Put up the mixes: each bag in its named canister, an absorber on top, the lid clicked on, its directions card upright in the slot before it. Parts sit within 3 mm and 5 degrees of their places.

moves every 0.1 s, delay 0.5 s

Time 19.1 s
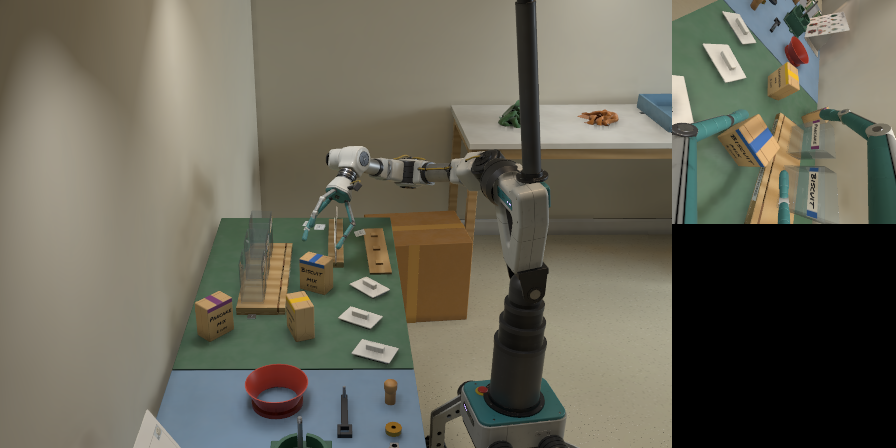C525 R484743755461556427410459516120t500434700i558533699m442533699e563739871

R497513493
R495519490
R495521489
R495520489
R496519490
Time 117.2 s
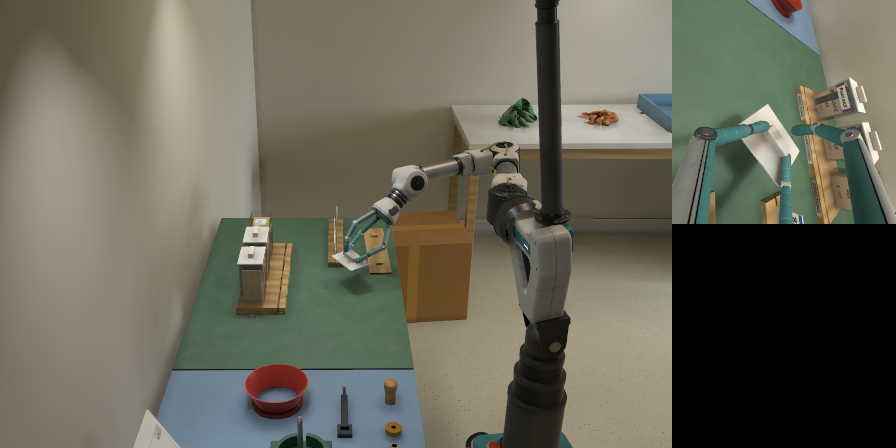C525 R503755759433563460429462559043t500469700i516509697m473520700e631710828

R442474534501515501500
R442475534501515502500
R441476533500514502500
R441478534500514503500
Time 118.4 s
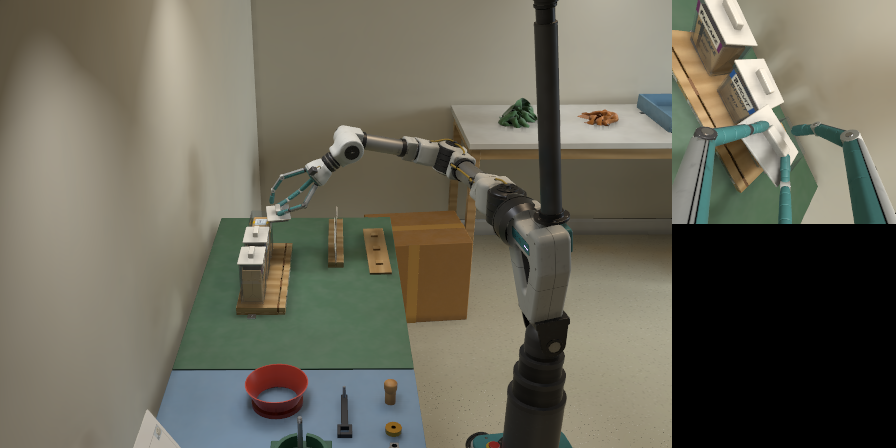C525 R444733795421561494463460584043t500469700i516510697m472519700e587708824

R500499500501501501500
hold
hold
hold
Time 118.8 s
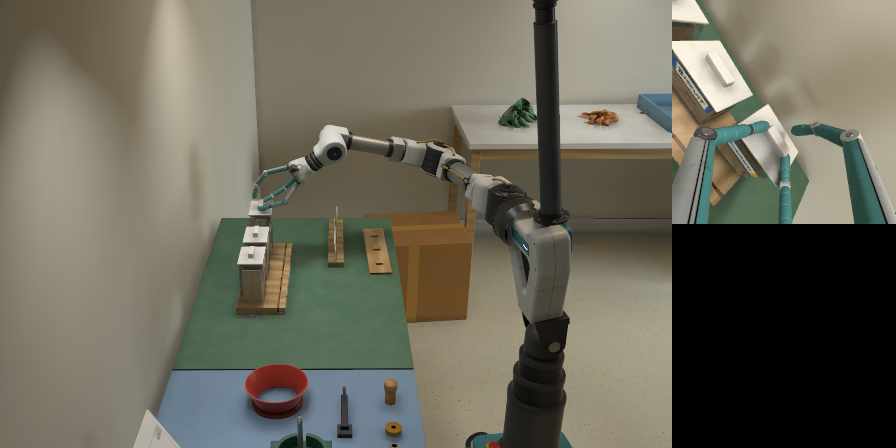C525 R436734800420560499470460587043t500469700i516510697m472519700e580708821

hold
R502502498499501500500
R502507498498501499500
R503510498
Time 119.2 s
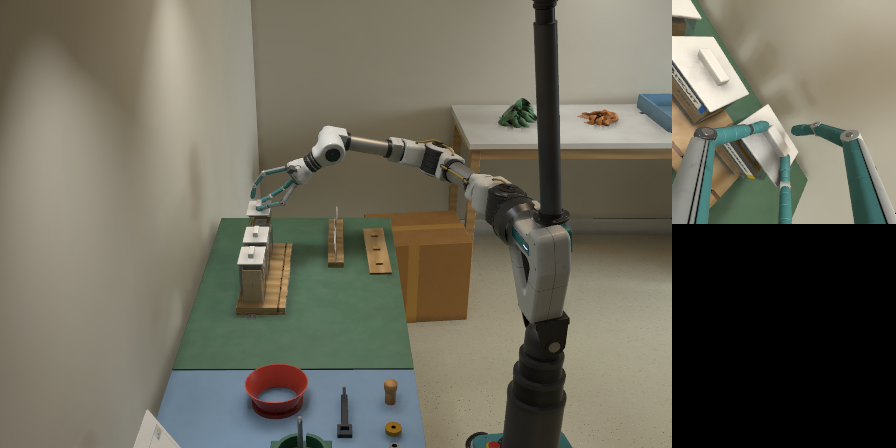C525 R436734800419559500471459586043t500469700i516510697m472519700e579708821

R502510498
R502509498
R502508498
R502509498
R502510499
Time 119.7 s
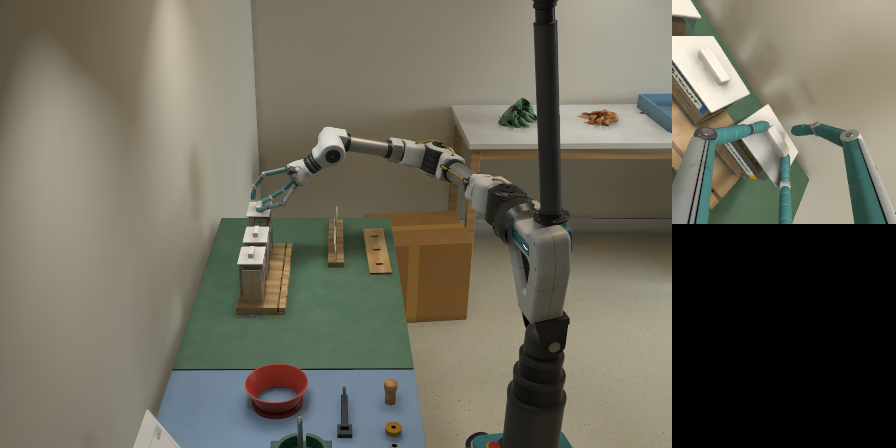C525 R436736800420559500471461587043t500469700i516510697m472519700e579708821

R501512499
R500515499
R500517499
R500522499500500499500
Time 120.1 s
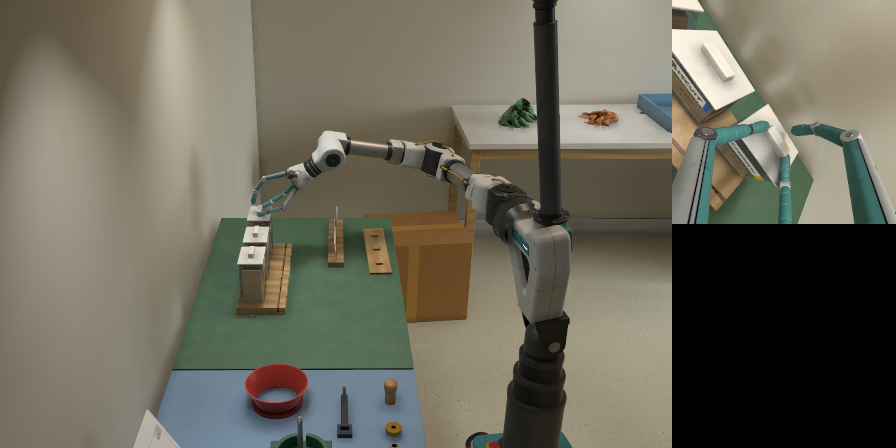C525 R436739800420560500471461587043t500469700i516510697m472519700e580709822

R500524500t500508498m508483498
R499526501m511487498
R499524502
R499520503
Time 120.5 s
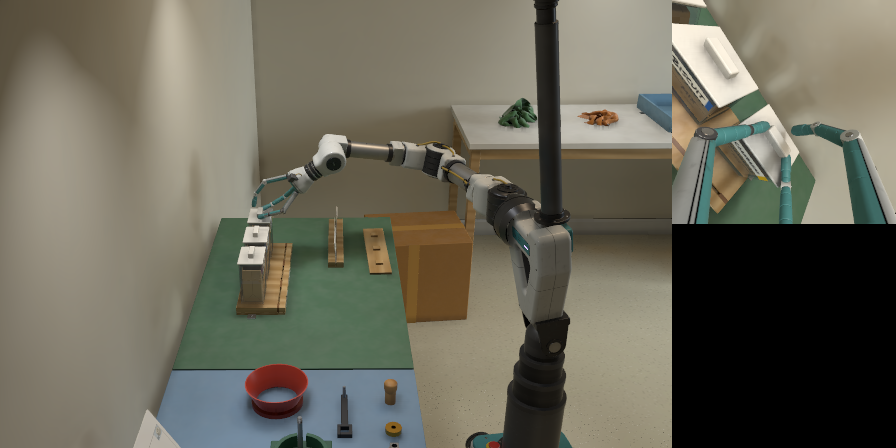C525 R436741799419559500472461588042t500471699i516510697m473521699e581709822

R499512504
R499504504
R499496504
R499490503
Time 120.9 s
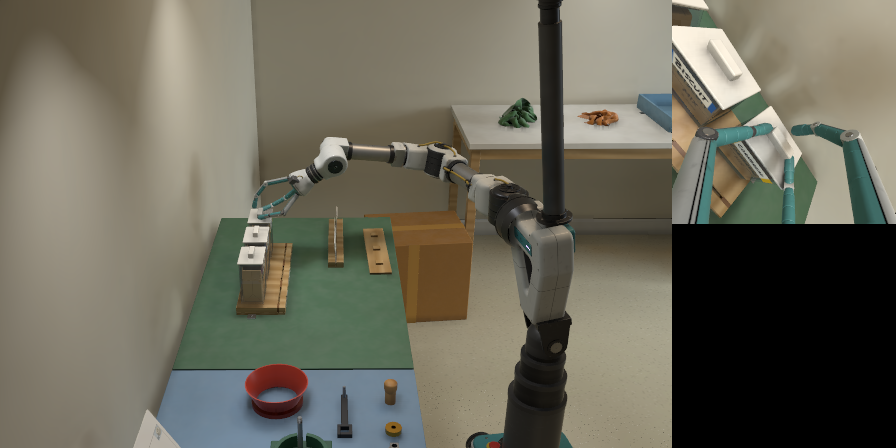C525 R436742798418557499473462588041t500476697i516509697m474527699e581710822

R500490502
Rm510490498
hold
hold
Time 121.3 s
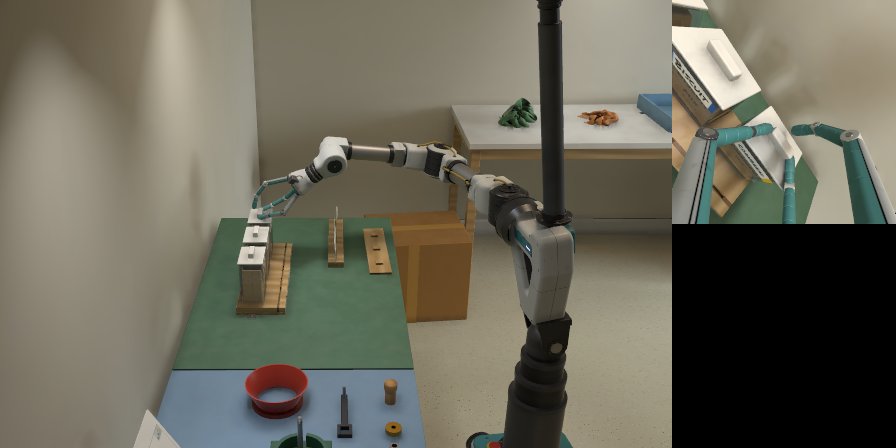C525 R436742799419559500472462588042t500473698i516509697m473524699e580710822

R501493499t500507499m509495499
R501492499t500502500m503498500
Rt500499500m500501500
R501492498i501501500m499501499
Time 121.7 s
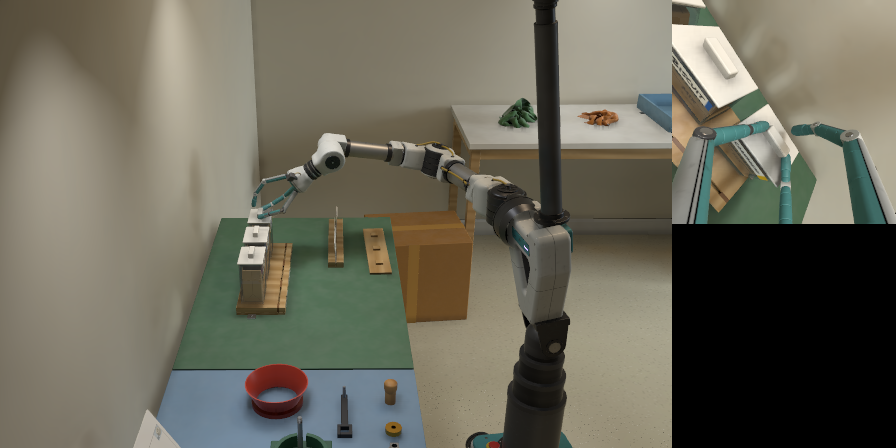C525 R436741800420560500471462588043t500469699i516509697m472519700e580709822

R502489498498502499500t500499499i502501500
R503484498495504498500t500498500i503502500m498501500
R506481499490508496500t500495500i508504501m495502500
R509481499486511495500t500493500i515508501m493502500
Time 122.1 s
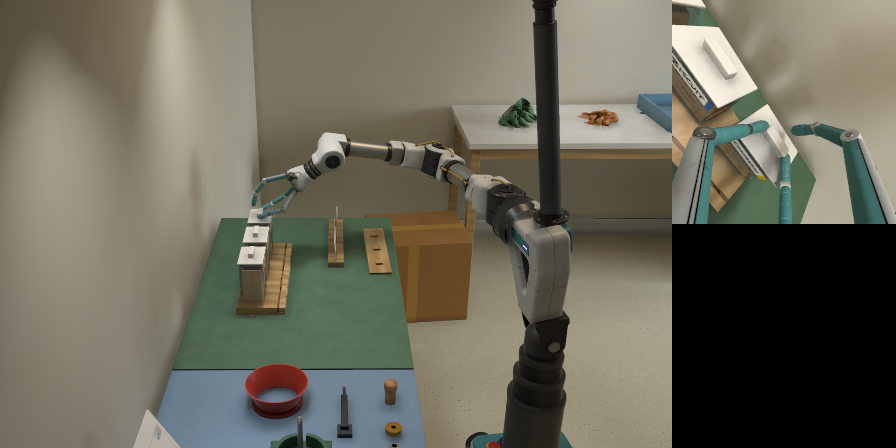C525 R436739800420560500471461588046t500467700i516510697m471520700e580709822

R513486499483514494500t500496500i514508502m496500500
R516490499482516493500m499498500
R518494499482517493500i504502501
R519495499482517493500
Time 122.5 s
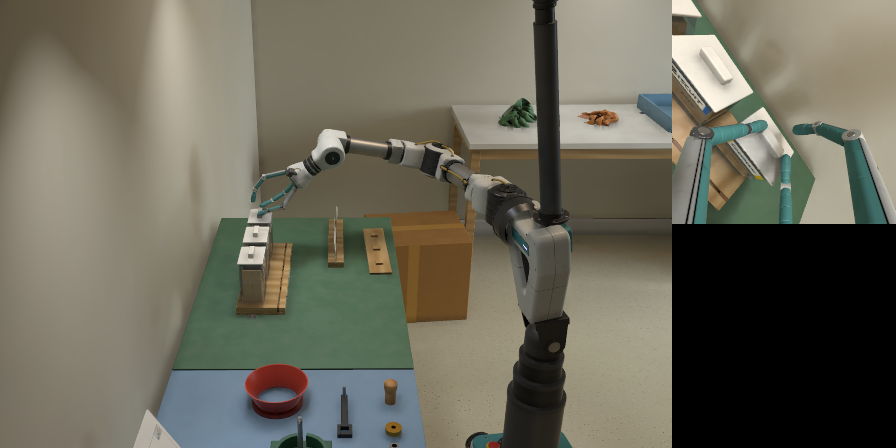C525 R436736799421561500473466590052t500464699i520512698m468521700e579708821

R520498499482517493500
R520499499482518492500
R519500499483518492500
R519500498483518492500
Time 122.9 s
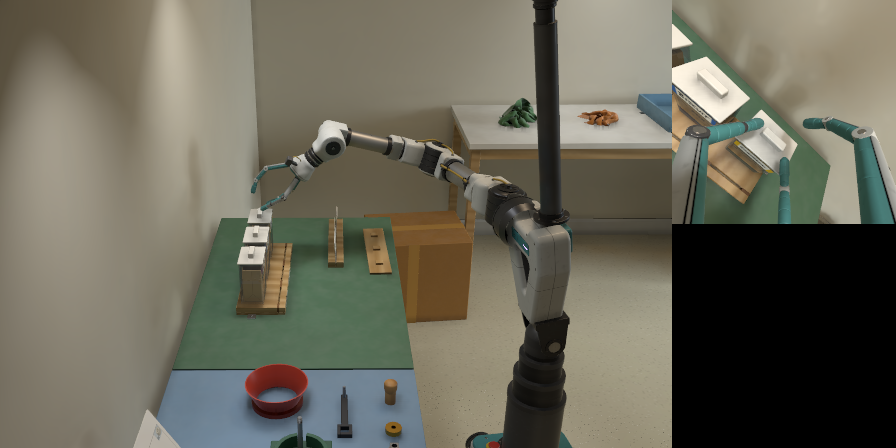C525 R441733800426567500487485598067t500460699i534520700m464521700e579707821

R519500498484519493500
R519501499484519493500
R519501499484519493500
R518502499484520493500
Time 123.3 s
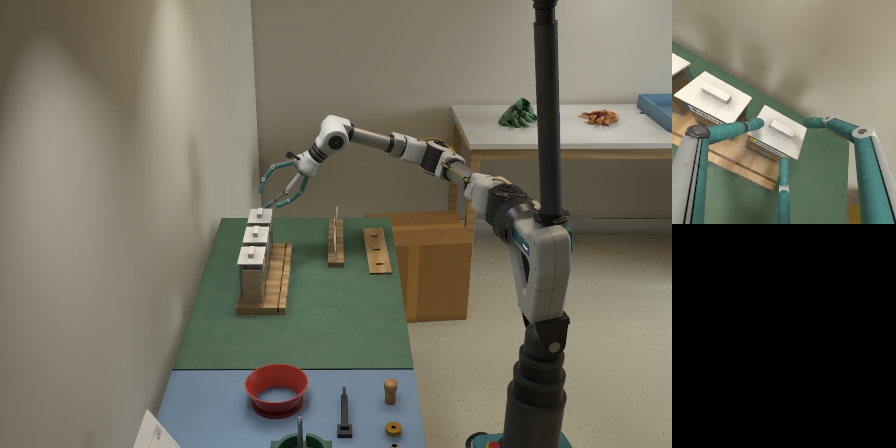C525 R448734800432573500508507599068t500460699i534520700m465520700e579707821

R518503499485520493500
R518503499486520493500e501496501
R519503499486520492500
R518503499486521492500
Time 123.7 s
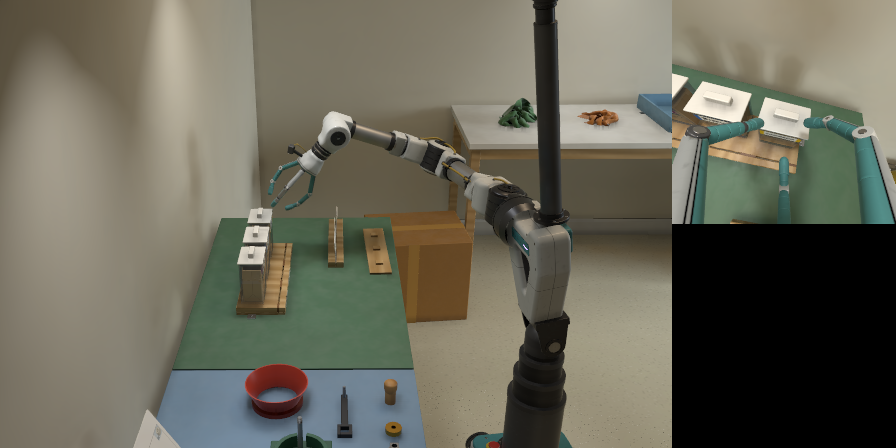C525 R454735800438579500529523593068t500460699i535520700m465520700e580706822

R518504499487521492500
R518504499487521493500
R518504499488522493500
R518504499488522493500
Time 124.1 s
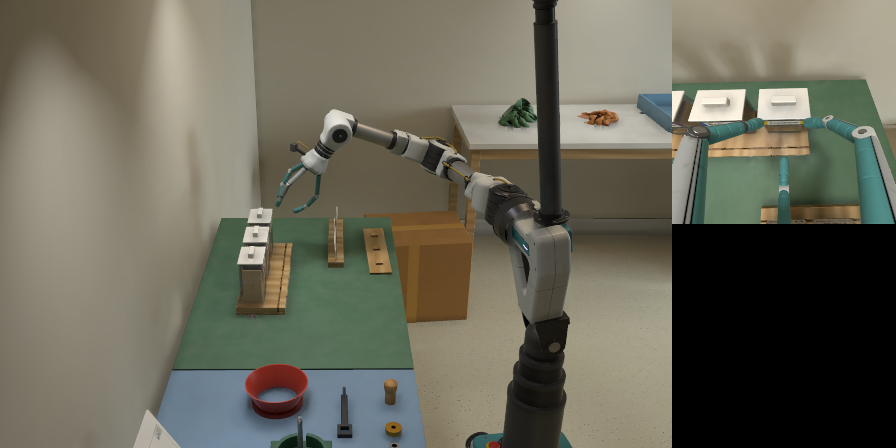C525 R459736800444583500548532582068t500460699i535520700m465520700e581706822

R518504499488522493500
R517504498489522493500
R518504499489522493500
R518505499490523492500
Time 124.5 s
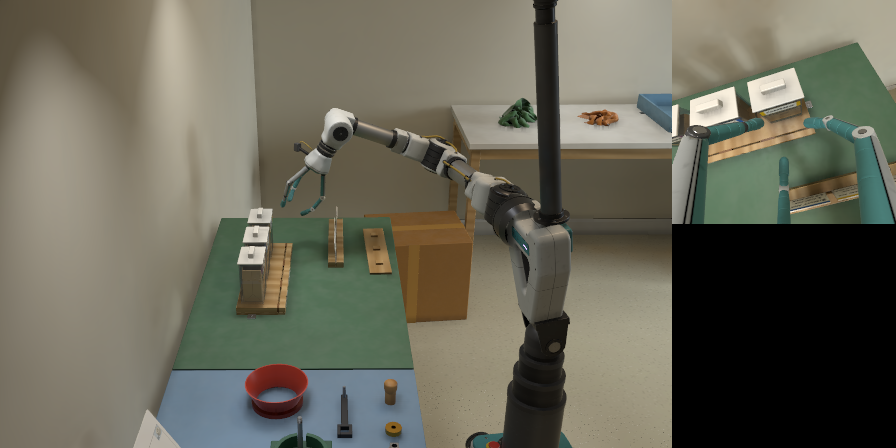C525 R464738800451587500568538563068t500460699i535520700m465520700e581705822

R517506499490523492500
R517506499491523492500
R517506499491523493500
R517506499492524493500
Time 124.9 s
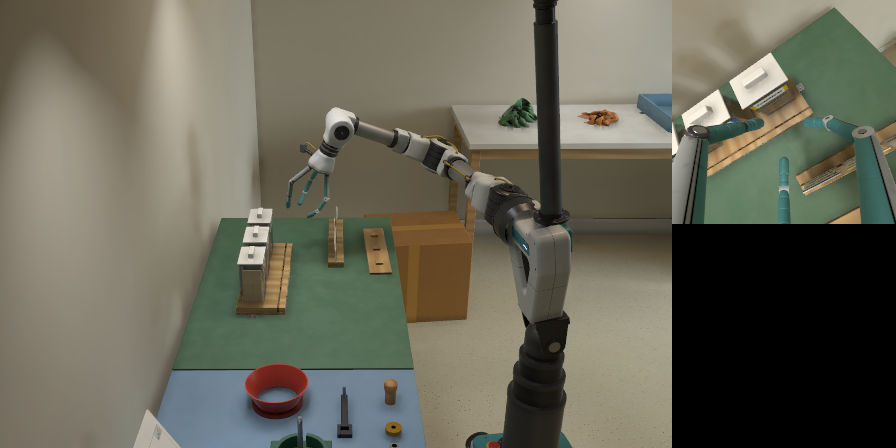C525 R470740800458591500583539540068t500460699i535520700m465520700e581705822

R517506499492524493500
R517506498493524492500
R517507498493524492500
R517507499494524492500
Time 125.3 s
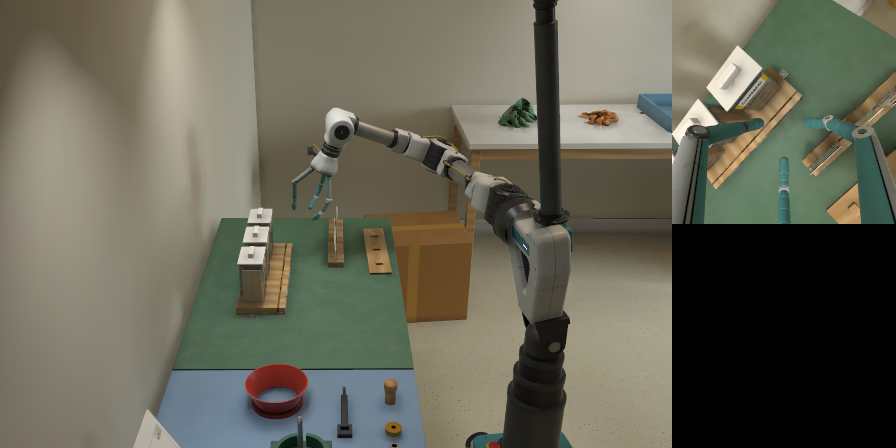C525 R476743800466594500593534514068t500460699i535520700m465520700e581705822

R516507499494524493500
R516507499495524493500
R516508499495524493500
R516508499495524493500
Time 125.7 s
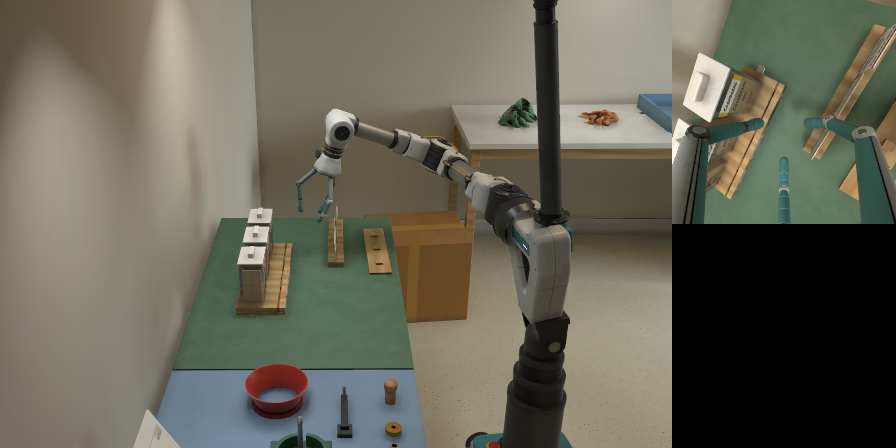C525 R481745800473596500595526486068t500460699i535520700m465520700e581706822

R516509499496525493500
R516509499496525492500
R515510499497525492500
R514510499498524492500
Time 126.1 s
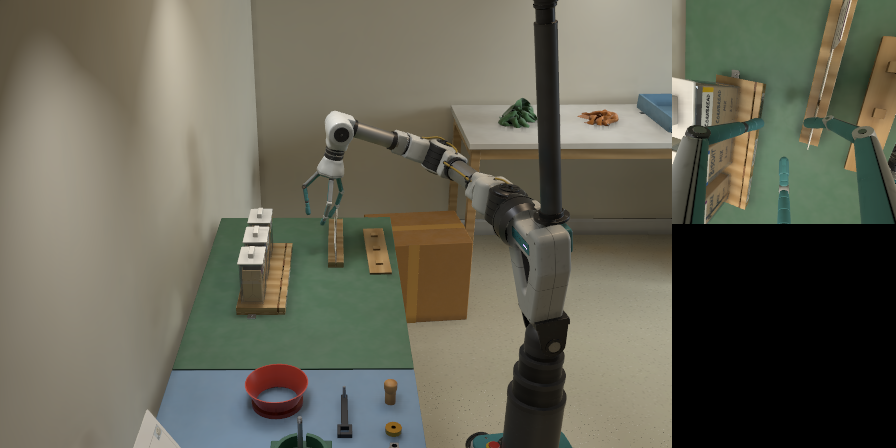C525 R487749800482598500589516457068t500460699i535520700m465520700e581706822

R513511499498524493500
R512511499499523493500
R509510499499519494500
R506508499500515496500e498497500
